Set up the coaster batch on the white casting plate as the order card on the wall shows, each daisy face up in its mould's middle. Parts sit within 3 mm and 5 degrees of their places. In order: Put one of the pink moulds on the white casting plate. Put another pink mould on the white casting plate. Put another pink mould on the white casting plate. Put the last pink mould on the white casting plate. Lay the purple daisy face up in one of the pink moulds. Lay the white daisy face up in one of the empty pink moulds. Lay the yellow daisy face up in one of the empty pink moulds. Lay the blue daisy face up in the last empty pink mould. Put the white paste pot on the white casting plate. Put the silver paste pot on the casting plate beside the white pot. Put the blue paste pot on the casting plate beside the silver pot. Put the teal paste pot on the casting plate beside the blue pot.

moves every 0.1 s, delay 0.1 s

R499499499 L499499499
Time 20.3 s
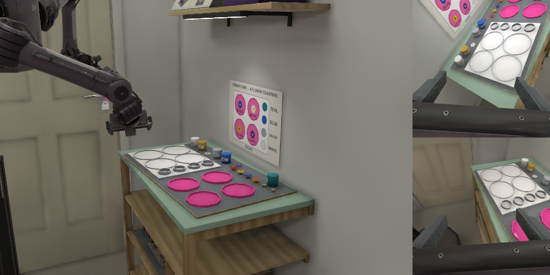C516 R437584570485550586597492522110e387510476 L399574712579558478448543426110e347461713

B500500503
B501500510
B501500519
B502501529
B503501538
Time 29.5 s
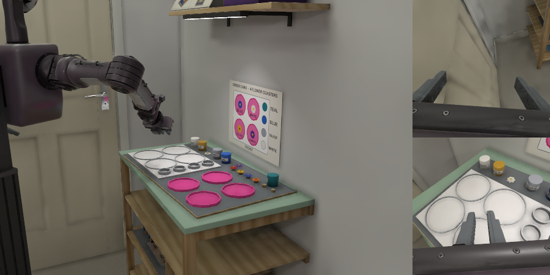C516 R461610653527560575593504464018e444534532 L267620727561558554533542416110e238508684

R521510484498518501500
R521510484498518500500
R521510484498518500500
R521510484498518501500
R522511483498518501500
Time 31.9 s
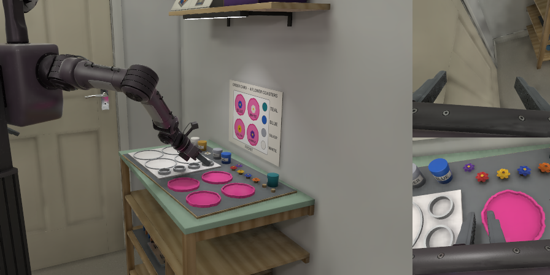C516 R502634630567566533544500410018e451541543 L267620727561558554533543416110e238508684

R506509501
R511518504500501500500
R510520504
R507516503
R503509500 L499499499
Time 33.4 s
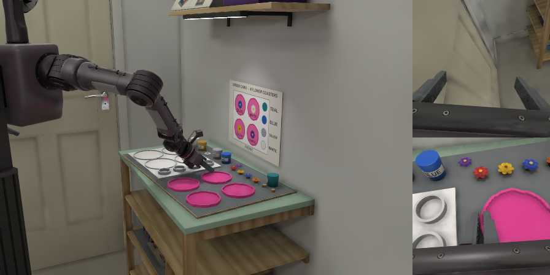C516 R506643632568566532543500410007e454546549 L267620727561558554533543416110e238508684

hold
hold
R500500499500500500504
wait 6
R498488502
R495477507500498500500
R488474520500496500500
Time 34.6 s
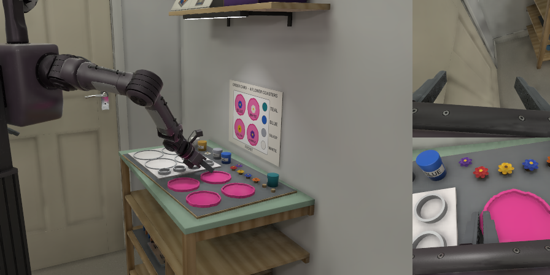C516 R506639633567566532543500410006e453544547 L267620727561558554533543416110e238508684

R479478534501494500500
R474487543500492500500e508505519
R472495547500491500500
R472498548500491500500
R471500546500492500500
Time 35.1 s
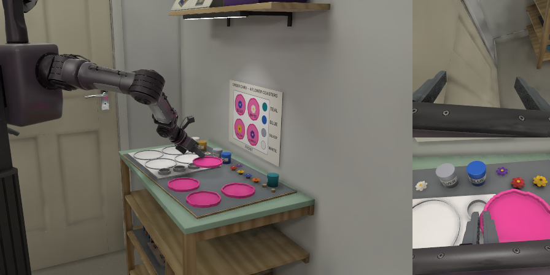C516 R493632654562566541555500417006e457547557 L267620727561558554533542416110e238508684

R471499546501492500500
R471500546501492500500
R472504544500492500500e504510538
R474507541500492499500e502510536
R482510529500495499500
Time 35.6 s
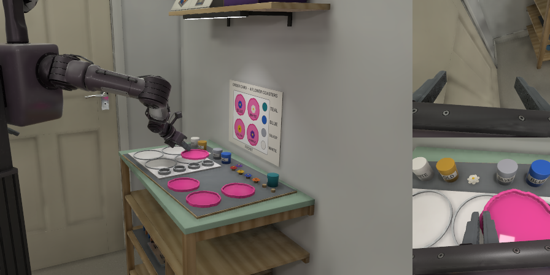C516 R478634679555566550567500426006e459554576 L267620727561558554533542416110e238508684

R489513515500497500500
R496508505
hold
hold
hold
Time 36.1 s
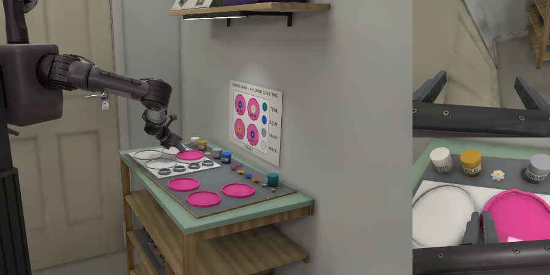C516 R474638686553566553570500429006e458556580 L267620727561558554533542416110e238508684

R500506499
R500511500500500500512
R500508500
hold
hold
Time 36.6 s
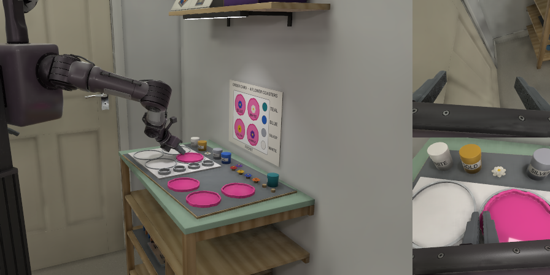C516 R474641686553566553570500429006e458557582 L267620727561558554533542416110e238508684

hold
hold
hold
hold
R500488495500501500500
R500478490500502500500
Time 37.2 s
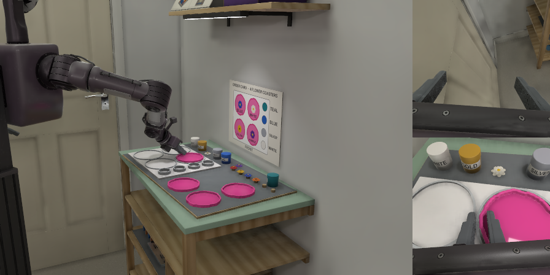C516 R474639686554566552570500428018e458557581 L267620728561558554533542416110e238508684

R499475476500504500500
R498479461500506501500
R498487451500507501500
R498496446499507501500
R498500445499507501500
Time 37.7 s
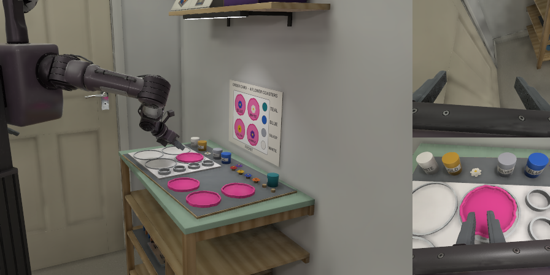C516 R473630665558567546562500421018e458550563 L267620727561558554533542416110e238508684

R498500446500507501500
R497501446499507501500
R497500446499508500500
R497501445499508500500
R497502445500507501500
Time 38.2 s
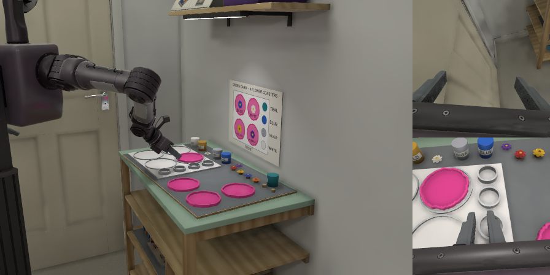C516 R471631635563568536550500413018e451541543 L267620727561558554533542416110e238508684

R497505447500507501500
R498507451500507501500
R498508463500505500500
R499507476499503500500e495496493
R500504489
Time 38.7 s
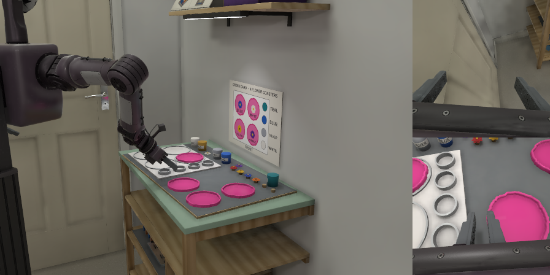C516 R470634613565570529541500409018e445533533 L267620727561558554533543416110e238508684

R500500497500501500500
hold
R499500499
hold
R501501499
R506509502
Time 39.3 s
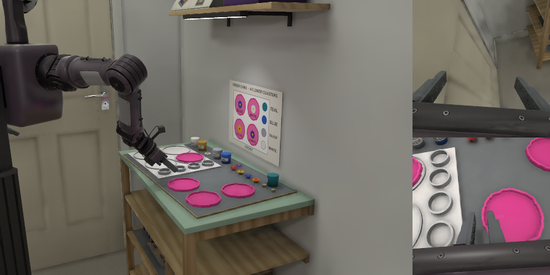C516 R471635612566570529540500408018e444534533 L267620727561558554533542416110e238508684

R511517504
R512519503
R509517502
R504509501
R500502500
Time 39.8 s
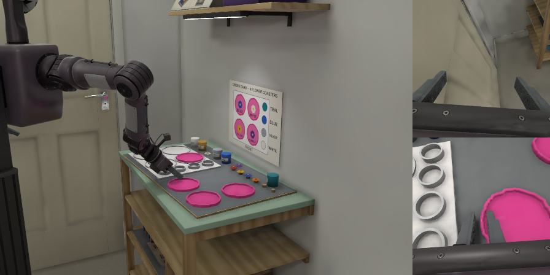C516 R475643614566570529540500408018e448539538 L267620727561558554533542416110e238508684

hold
R499500499500500500493
R500500499
hold
hold
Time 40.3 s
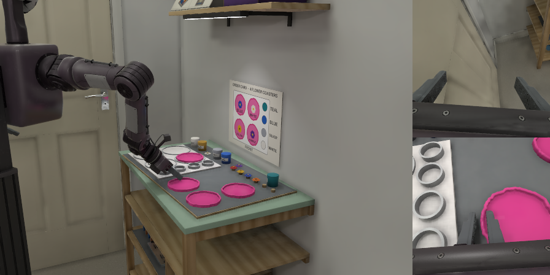C516 R475643614566570529540500408011e448539538 L267620727561558554533542416110e238508684

R500499499501500500496
hold
R500500499500500500497
hold
hold
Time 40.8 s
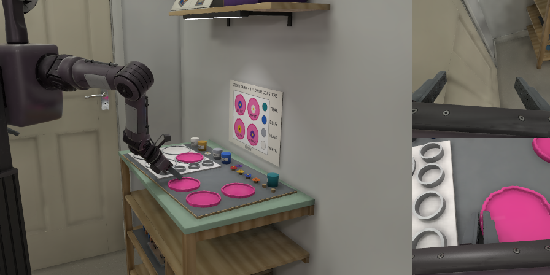C516 R475643614566570529540500408006e448539538 L267620727561558554533542416110e238508684

R500499499500500500504
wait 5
R498489502500499500500
R495478507500497500500
R486475519500495500500
R478478532500492499500
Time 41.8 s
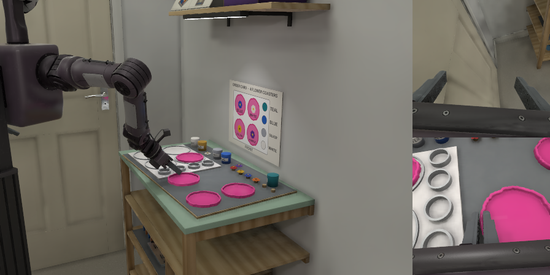C516 R473636618564570532544500410006e447536535 L267620727561558554533543416110e238508684

R473487541500490500500
R471495545500489500500
R470499546500488500500
R470500545500488500500
R470500544501489500500e514518534
